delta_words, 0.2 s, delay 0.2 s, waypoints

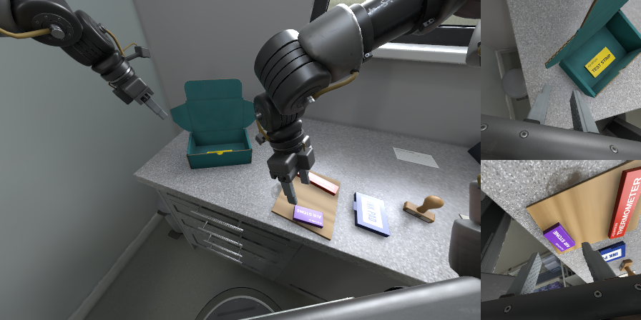R 144 326 234, 35 90 -24, 62 -4 78, 62. L -250 241 460, 32 91 27, 69 -2 -73, 30. Base. Head -8 44. Camera 424, 0 70 72, 100 0 0

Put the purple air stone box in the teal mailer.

R right 24 down 1 near 21 tipnear 2 ccw 14 L right 0 ccw 1 B500500500
